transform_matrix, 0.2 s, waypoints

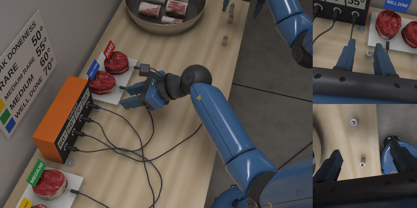R 371 -513 102, 9 -7 -99, -99 -15 -8, 94. L 558 -43 83, 79 10 -60, 12 -99 0, 38. Base. Camera 259 463 848, 23 -54 -81, -92 -40 1
right matrix: 0.142 -0.986 0.088 0.371 -0.987 -0.148 -0.067 -0.513 0.079 -0.077 -0.994 0.102; gripper: 0.094
left matrix: 0.595 0.123 0.794 0.558 0.070 -0.992 0.101 -0.043 0.801 -0.004 -0.599 0.083; gripper: 0.038
base: 0.000 0.000 0.000

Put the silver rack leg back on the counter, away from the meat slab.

right matrix: 0.141 -0.986 0.089 0.371 -0.987 -0.148 -0.067 -0.513 0.079 -0.078 -0.994 0.102
left matrix: 0.601 0.116 0.791 0.550 0.071 -0.993 0.092 -0.061 0.796 0.001 -0.605 0.074
base: 0.001 0.000 0.000
